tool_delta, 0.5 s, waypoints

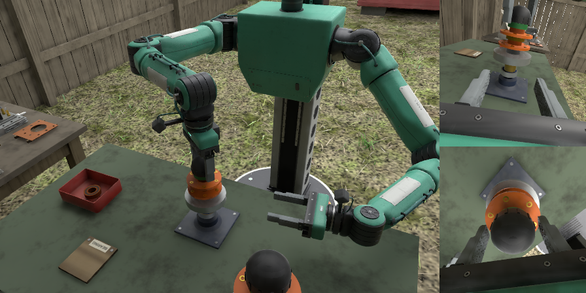R -64 512 653, 0 100 1, -44 0 90, 72. L 113 592 589, -94 0 33, 33 0 94, 66. Base. Camera 715, -2 57 82, 100 4 0

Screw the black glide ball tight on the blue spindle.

R500500501500501455500 L500500500 B500500500
